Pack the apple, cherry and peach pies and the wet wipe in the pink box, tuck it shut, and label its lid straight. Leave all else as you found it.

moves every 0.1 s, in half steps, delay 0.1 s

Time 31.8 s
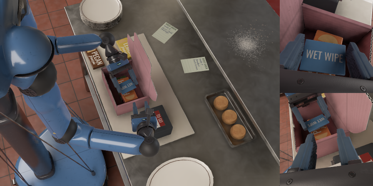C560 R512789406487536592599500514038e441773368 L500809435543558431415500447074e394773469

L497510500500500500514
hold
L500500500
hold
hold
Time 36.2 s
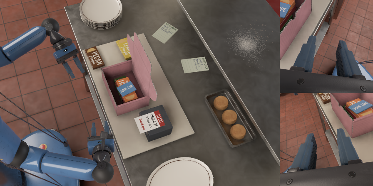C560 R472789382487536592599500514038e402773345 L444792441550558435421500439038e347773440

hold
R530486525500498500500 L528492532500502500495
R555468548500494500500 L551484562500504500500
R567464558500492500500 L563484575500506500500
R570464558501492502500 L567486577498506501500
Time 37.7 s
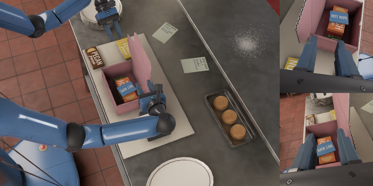C560 R515766419468535588594500534038e455752354 L486782487540557428413499450033e400755480

R532478528502496499500 L541490525503502500500
R522486516 L526492514500502500500
L511496506
R501498502
hold
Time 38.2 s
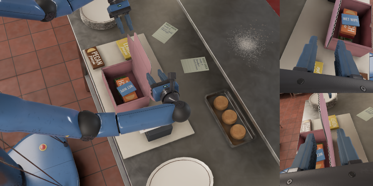C560 R524761425465534587593500537038e465741359 L497780494538557427412499453033e411742488

hold
hold
hold
R492498518
R482498534
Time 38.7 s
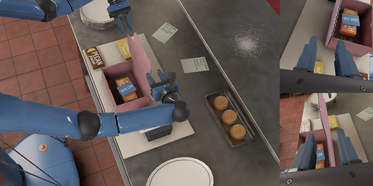C560 R523761427465534587593500537038e465742360 L497780494538557427412499453033e411742488

R479498540498498501500
R480498538
R485498532
R492500521
R497498508
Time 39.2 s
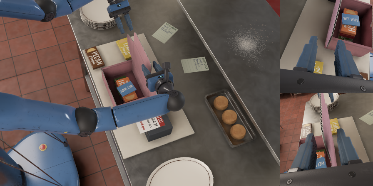C560 R519761436464535587593501538038e463743363 L496780494538557427412499453033e411742488

hold
hold
R500500500500500500463
hold
R500498500
hold
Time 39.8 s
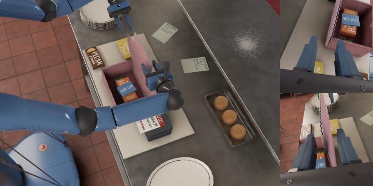C560 R519761436464534587593501538038e462743364 L497780494538557427412499453033e411742488

hold
hold
R499500498502500496500
R490500495507500483500
R483500493512500471500
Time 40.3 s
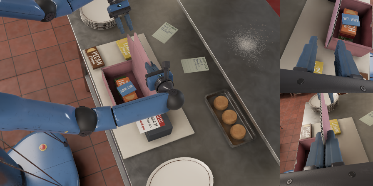C560 R519761436465535587593499538007e462743364 L497780494538557427412499453033e411742488

R481502493514500467500
R481502493515500466500
R483504493515500463500
R483504493515500463500
R486506493515500463500
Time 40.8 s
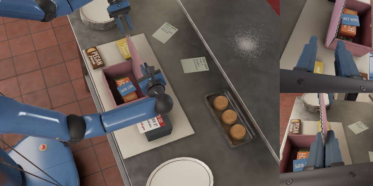C560 R514761434477532592587464535007e450755360 L496779494538557427412499453033e411742488

R488506495515498463500
R488506495515498463500
R488508495515500463500
R489508496515500463500
R489508496514500464500
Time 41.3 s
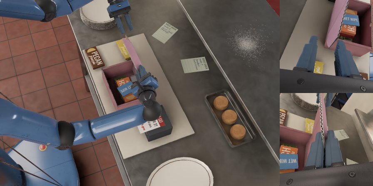C560 R510763433487526596569433528007e441762357 L496780494538557427412499453033e411742488

R490510498514500464500
R493510498515500463500
R493510498514500464500
R493510498514500464500
R496512498514500464500
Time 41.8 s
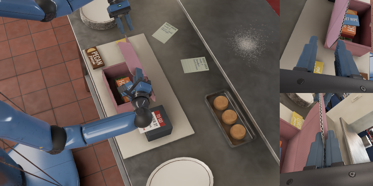C560 R508766432493515599542411517007e434765355 L496780494538557427412499453033e411742488

R496512498514500464500
R496512498514500464500
R497512500514500464500
R498512501512500463500
R498512501512500463500
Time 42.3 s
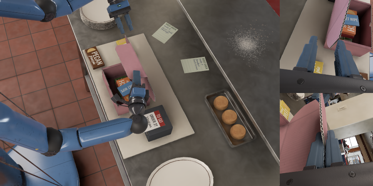C560 R507768431497504600513401505007e431766354 L496779494538557427412500453033e411742488

R500512500514500464500
R500512500514500464500
R501512502514500464500
R501510502514500464500
R504510502512500465500
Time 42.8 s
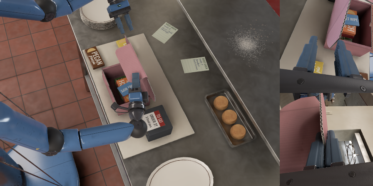C560 R507772431496492600478403491007e432766354 L496780494538557427412500453033e411742488

R504510502514502464500
R504510502514500464500
R504510502512500465512
R503506503507500478500
hold
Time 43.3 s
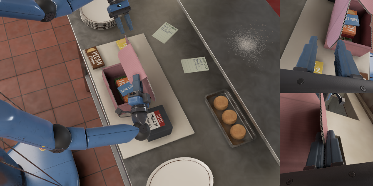C560 R508775432491480598448417479007e439763356 L496780494538557427412499453033e411742488

hold
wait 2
R500500500
hold
hold
R510500472497500505510
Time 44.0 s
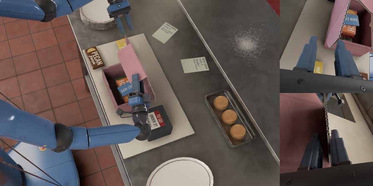C560 R508775432491480598446419478019e440762356 L496780494538557427412499453033e411742488

R522500446493498517514
R525500446485494534500
R524500460476490548500
R523500469474490555500
R522498473472492556500
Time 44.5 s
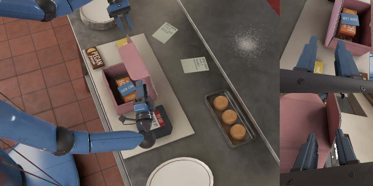C560 R513775422490489599468406487033e442761352 L496779494538557427412500453033e411742488

R521498476471494558500
R521498479471496558500
R521496479469500556500
R520496480469502556500
R520498483469504556500
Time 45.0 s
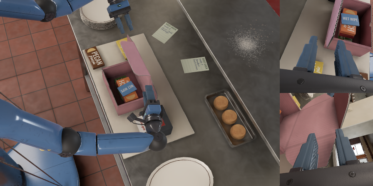C560 R520775415486513598527405516033e450757350 L496780494538557427412499453033e411742488

R521500484468506555500
R519502486467508553500
R518504487467512553500
R516506488467514553500
R518508490465516552500
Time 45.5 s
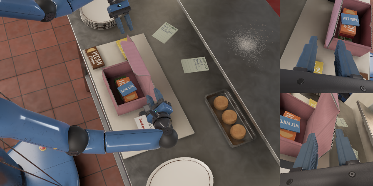C560 R524775411481532593567435536033e456752350 L497780494538557427412499453033e411742488

R516512488464518550500
R515514487463520549500
R512512487463524546500
R509510486465524542500
R503506492479516524500
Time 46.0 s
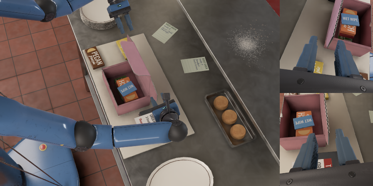C560 R529779407478554581594492532033e463745352 L497780494538557427412499453033e411742488

R500500497494506508500
R499500498
hold
R498500504 L500500497
R493504522499494498500 L506504479502506499500
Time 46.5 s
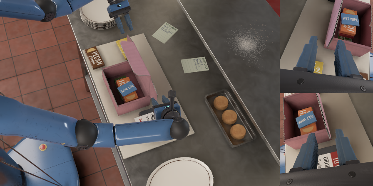C560 R530779407477557579596500527033e463745352 L496780494538557427412499453033e411742488

R487508540500488497500 L510506457503512497500
R485508550500484497500 L512508450502512499500
R486508547502486499500 L510508451500512497500
R489504536502492499500 L510504462
R492500521 L507500478
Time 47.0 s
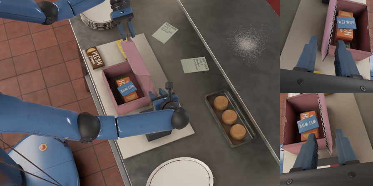C560 R526781418470557576593499538033e466741359 L499782483532557425408502462033e414743483

R494498508 L502498490
L499498496
hold
R500498500500500500467 L500500500500500500467
hold
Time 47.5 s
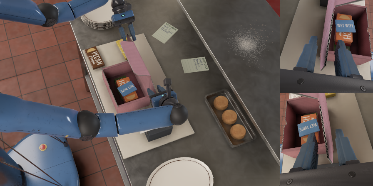C560 R525781419469557576592499538033e465741359 L500781481532557425408502462033e414743482

hold
hold
hold
hold
hold
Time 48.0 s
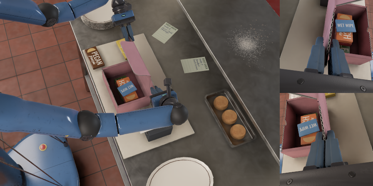C560 R525781420469557576592499538007e465741359 L500782481532557425408502462007e414743482

hold
R499500498500502500500 L497498500500498500500
R496500498500514500500 L496498498500486500500
R492500497500528500500 L492500497500472500500
R486500496500534500500 L489500494500466500500
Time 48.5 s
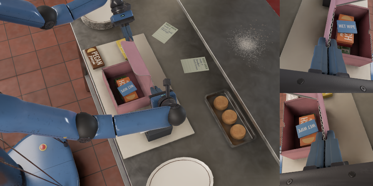C560 R525781419475558578595499531007e463744359 L500782481538557427411502455006e412746481

R486500496500534500500 L488498492500466500500
R487500498501534502500 L491498492500466500500
R487502501501534502500 L492500494500466500500
R489502502500534500500 L493502492500466500500
R489500502500534500500 L492500491500466500500
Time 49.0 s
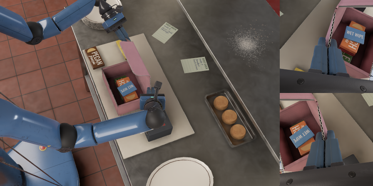C560 R522782419504557582600499496007e442761355 L497782479561557445432502427006e394762469

R487500503500534500500 L492498488499466498500
R487500503500534500500 L494500487499466498500
R487500503500534500500 L495500488500466500500
R488500505503534500500 L495500488500466500500
R490500506503534500500 L498500489500466500500
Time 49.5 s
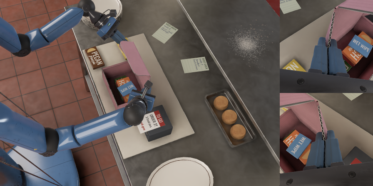C560 R519782419530557576593499464007e426768354 L495782477576557467459502409006e382769459

R490500506500534500500 L498500489500466500500
R490500506500534500500 L498500489500466500500
R490500506500530500523 L498498489499468498523
R494500505500518500500 L498498491499480498500
hold
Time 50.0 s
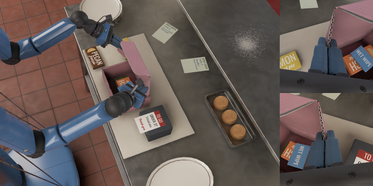C560 R516781420550557565580499440007e416771353 L494782474582556490487501401006e375771452

hold
hold
hold
R494498502 L499500496
R479498516 L497500476
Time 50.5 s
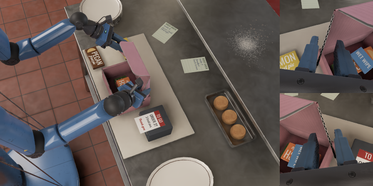C560 R517782421550557565580499440030e416771353 L495782474582556490487501401030e375771452

R467500529502502499500 L496500456
R471500531 L500500457
R479502524502500499500 L501502467500500497500
R477506510503498492500 L490508477503502492500
R468514496505498485500 L476514479507502486500
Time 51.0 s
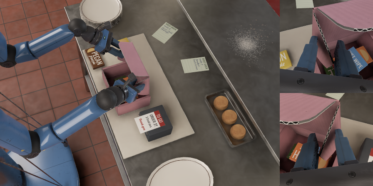C560 R510782426553554565579498438032e410772352 L493782466584554491488503401032e370772449

R458524492508496482497 L465524475507502481500
R457530490510496481500 L462530475507504481496
R458534492508496479500 L465534475507504481500
R462536493507496481500 L469538477508504479500
R471538494507496481500 L473540481510504481500
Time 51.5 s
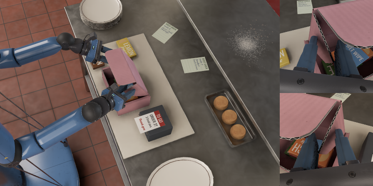C560 R500789423561540569578489438032e396773345 L485789461592539495490512401032e355773445

R472540495508496482500 L477542483508504482500
R476540497507498483500 L481540485507504483500
R483536499505498485500 L485538486507504486500
R487530501505496488500 L491532489506504489500
R492526499502498490511 L495526494505502493511
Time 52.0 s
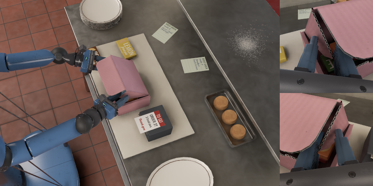C560 R494799421566523572575480437031e387773340 L479799458597523497492521403031e345772443

R496516498500498494500 L497516497502502496500
hold
R501502502 L502504499501502502500
hold
R501502502500500500500
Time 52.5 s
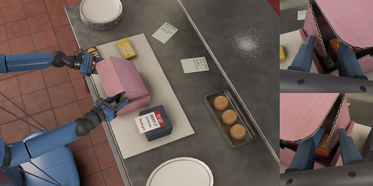C560 R494801421566521572575479437043e387772340 L478801458598521497492522403042e345772443

hold
hold
R486492481 L476492503
R470486460499498498490 L453484504500502500537
R469484453495496494500 L452472502498508501500
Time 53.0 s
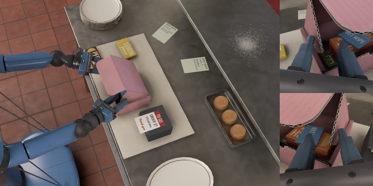C560 R492800418566521572575479437042e385772339 L475800458598522496491522403042e343772442

R479486452490492485486 L463460500497516505540
R497494460486488478500 L483454496495524510500
R513502470485486473500 L503452495496530511500
R520506474485486473500 L513452494496532511500
R519508476485486473500 L513452494496532514500
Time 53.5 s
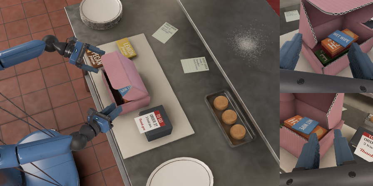C560 R490798407562518576575458448028e378771339 L469789457593528476471518406082e341772439

R517506474483486472500 L510450494499532514500
R516506473485488471500 L508448493501532513500
R517508474485488471500 L510450494501532513500
R519510476485488471500 L516454494501532513500
R519510476485488471500 L525464492502532514500
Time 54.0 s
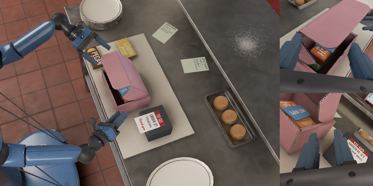C560 R495801399556512582564430467028e385772345 L473774456576539448440511421082e362773448

R520512477486488469500 L530472492502532514500
R521512476486488469500 L537480491502532514500
R520512474486490469500 L540486491505532514500
R519512476488490471500 L543490492505530514500
R519512476488490471500 L542494493505528514500
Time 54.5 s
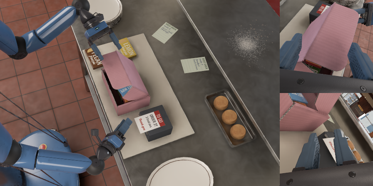C560 R501804392550507586543411483028e396773346 L483769454551550430418503443082e386767461

R520510474488490468500 L527496498505518509500
R520512474488490468500
R519512476488490468500 L499500498500500500500
R517510474489492470500
R519510476491492468500
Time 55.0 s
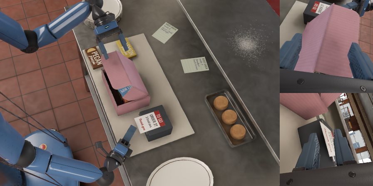C560 R506808385544502590515401495028e409773344 L487769453543553427414500450082e393764463

R518512479489492470500
R512508487494494481500
R505502496498498494500
hold
R497498500
